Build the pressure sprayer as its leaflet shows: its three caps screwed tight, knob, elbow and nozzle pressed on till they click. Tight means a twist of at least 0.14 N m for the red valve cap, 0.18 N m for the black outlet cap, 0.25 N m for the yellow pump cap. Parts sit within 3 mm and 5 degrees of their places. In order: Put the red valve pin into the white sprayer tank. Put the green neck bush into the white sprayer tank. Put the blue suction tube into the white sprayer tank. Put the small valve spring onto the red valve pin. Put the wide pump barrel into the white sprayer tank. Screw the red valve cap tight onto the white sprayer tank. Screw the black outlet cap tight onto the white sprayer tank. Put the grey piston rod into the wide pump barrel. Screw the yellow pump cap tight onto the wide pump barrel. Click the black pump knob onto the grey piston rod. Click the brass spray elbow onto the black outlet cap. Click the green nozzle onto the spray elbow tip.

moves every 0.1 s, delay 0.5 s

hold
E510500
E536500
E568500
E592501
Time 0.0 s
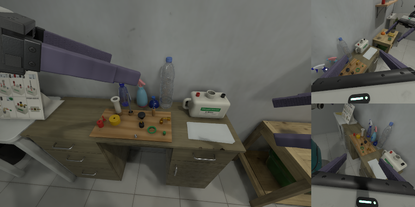C539 R569551298436560548560500580128e633569224 L483526311571548551560497420128e382547282 E505540

E598501
E582501
E551500
hold
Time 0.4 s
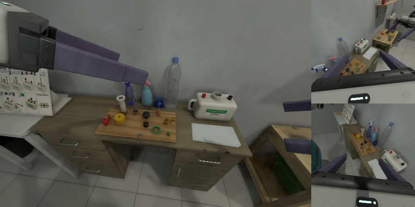C539 R577551288442560556570500572128e631569207 L493526313577548542549497413128e390547297 E513540

hold
hold
hold
hold
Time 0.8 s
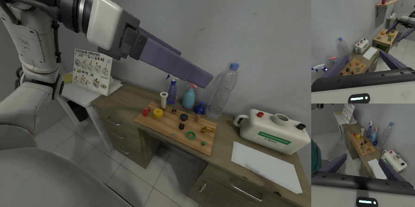C540 R593551257466560573591500542128e613569162 L523526310587548511514497401128e421547333 E534540

hold
R500499500 L500499500
R500494500e500494500 L500494500e500494500
R500486500e500486500 L500486500e500486500
R500479500e500479500 L500479500e501480500
R500476500e501476500 L500476500e502477501
R500476500e501476500 L500476500e501476501
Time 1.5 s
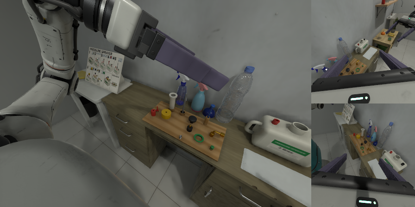C539 R593551254469560574592500539128e611569158 L526526310587548508511497401128e424547335 E536540

R500480500e500480500 L500480500e499479500
R500486500e498487500 L500486500e497485499
Le498494499
L500499500
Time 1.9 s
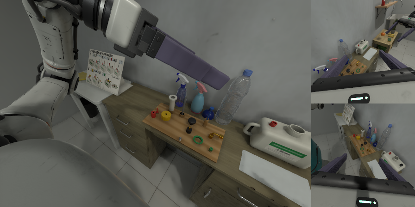C539 R593550255469560574592500539128e612567158 L526525310587548508511497401128e425545335 E536540

hold
hold
hold
hold
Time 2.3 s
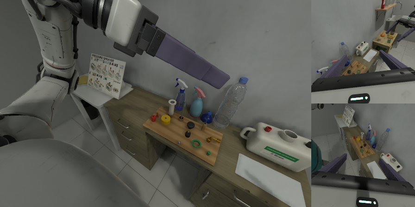C539 R593551254469560574592500539128e611569158 L526526310587548508511497401128e424547335 E536540

B500500495
B500500488
B500500480
B500500472
R500500499 B500500464
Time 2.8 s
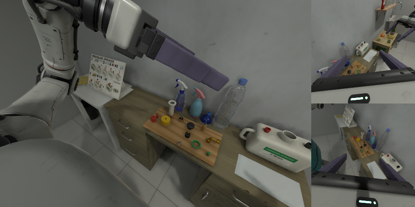C539 R593551254469560574592500539128e611569158 L526526310587548508511497401128e424547335 E536540

L501500499 B500500457
B500500451
B500500445
B500500439
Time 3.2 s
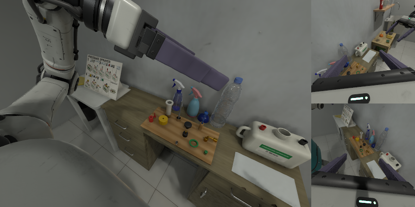C539 R593551254469560574592500539128e611569158 L526526310587548508511497401128e424547335 E536540

B500500434
R501500499 B500500430
B500500426
R500500500 B500500423
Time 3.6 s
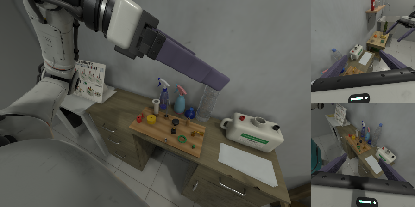C539 R593551254469560574592500539128e610570156 L526526309587549508511497401128e428547337 E536540

B500500421
B500500420
B500500419
B500500419
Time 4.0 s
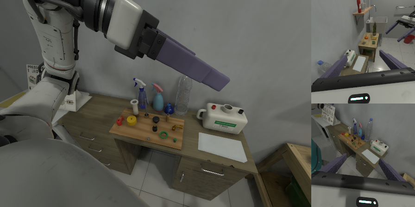C540 R594551254469560574592500539128e609570155 L526526309587549508511497401128e428547337 E536540

L501500500 B500500421
B500500423
B500500425
B500500429
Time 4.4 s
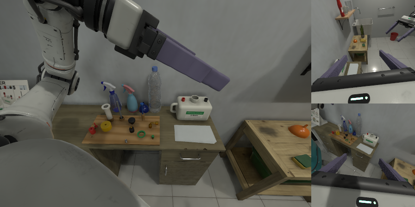C539 R594551254469560574592500539128e609570155 L526526309587549508511497401128e429547337 E536540

B500500433
L499500500 B500500438
B500500443
B500500449
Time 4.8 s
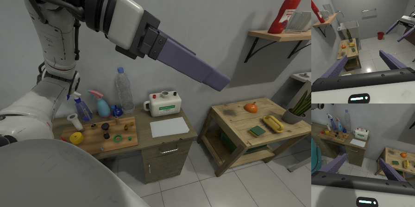C539 R594551254469560574592500539128e611570158 L526526310587549508511497401128e425547335 E536540

B500500456
B500500463
R499500501 L499500500 B500500470
B500500478
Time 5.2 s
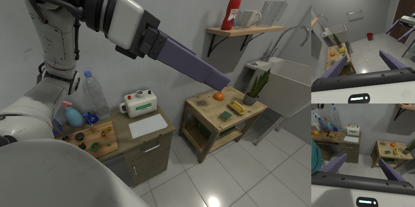C539 R594551254469560574592500539128e610570156 L526526310587549508511497401128e427547336 E536540

L499500501 B500500486
R500500501 B500500494
B505500499
B514500500
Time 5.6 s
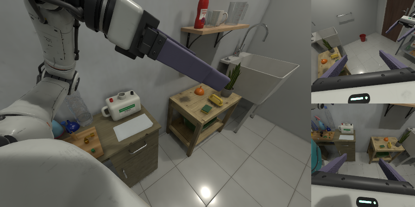C539 R594551254469560574592500539128e611570157 L526526310587549508511497401128e426547336 E536540

B526500500
B537500500
B547500500
B554500499
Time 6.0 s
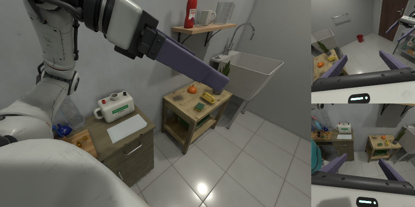C539 R593551255469560574592500539128e612569159 L526526310587548508511497401128e425547336 E536540

B559500499
B562500500
L500500500 B564500500
R500500500 B563500500
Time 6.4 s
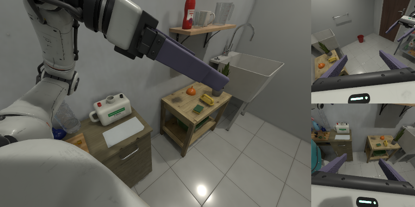C539 R593551255469560574592500539128e613569161 L526526310587548509511497401128e426547338 E536540

B559500500
B553500500
B545500499
B536500500
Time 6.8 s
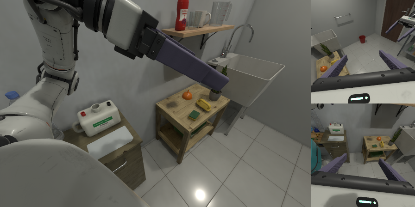C539 R593551255469560574592500539128e614569161 L526526310587548509511497401128e427547338 E536540

B526500500
B515500500
B505500501
B500500507
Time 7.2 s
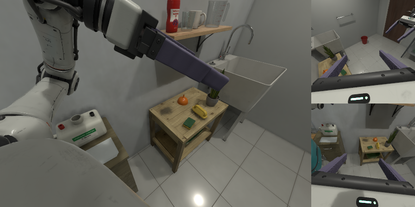C540 R593551254469560574592501539128e612569160 L526526310587549508511497401128e426547337 E536540

B499500516
B500500526
B500500536
R500500501 L499500501 B500500544
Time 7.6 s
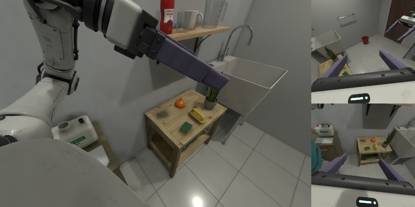C540 R593551254468560574592501539128e611569158 L526526310587549508511497401128e424547334 E535540

B501500551
B501500558
R500500501 B500500565
B500500570
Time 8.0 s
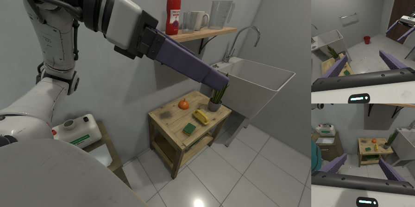C539 R593551254469560574592500539128e611569158 L526526310587549508511497401128e424547335 E536540

B500500574
L500500500 B500500576
B500500578
B500500579
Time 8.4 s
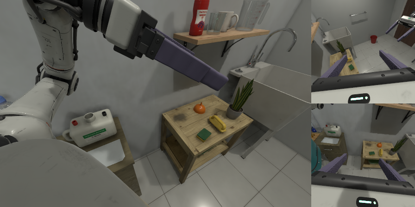C540 R593551255468560574592500539128e613569161 L525526310587548508511497401128e421547333 E536540

B500500578
B500500576
R500500500 B500500573
B500500569
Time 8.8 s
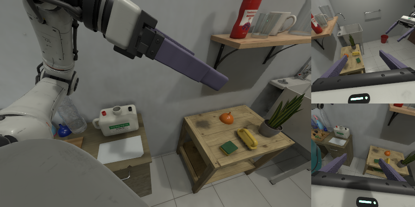C540 R593551255468560574592501539128e613569162 L525526310587548508511497401128e420547333 E536540

B500500563
B500500557
B500500550
R500500499 B500500542
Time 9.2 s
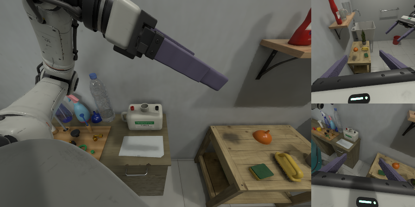C540 R593551255468560574592501539128e612569158 L525526310587548509511497401128e424547335 E536540

B500500534
B500500525
B500500515
R501500499 L501500499 B500500506
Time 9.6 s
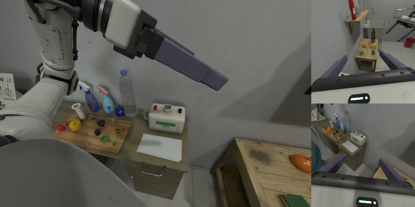C539 R593551255469560574592500539128e613569160 L525526310587548508511497401128e422547334 E536540

hold
L501500500
hold
hold
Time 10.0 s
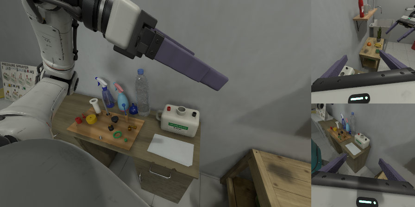C540 R593551255469560574592500539128e612569159 L525526310587548508511497401128e424547335 E536540

hold
R494503509501499501460 L487507504498501502460
R488506519502497502460 L474515509496502504460
R482508527503496503460 L464520513495502506460
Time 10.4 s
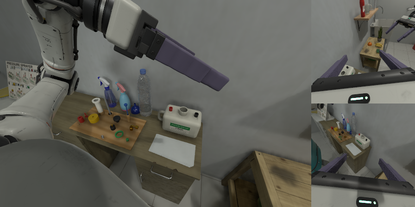C539 R593551254469560574592500539128e611569158 L526526310587548509511497401128e424547335 E536540

R480510532503496504460 L460523514494502507460e455514473
R480512533503497503466 L461523514495501507460e466518475
R482512532503497503500e507495510 L462523514495500506460e483526481
R482511532504497503500e507503519 L461524514495499506460e496533486
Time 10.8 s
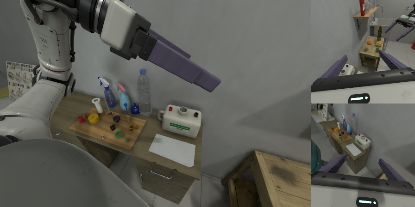C539 R592552257467559574592501540128e611569159 L522528311586550507510495401128e421548334 E536540

R480514538504497503500e507514531 L456528516495499507477
R476518543503497503500 L449531519495498508500e494532479
R475519546502498502500 L446534521495496508500e481522470
R475520546502499501500 L445535521495494508500e476516465
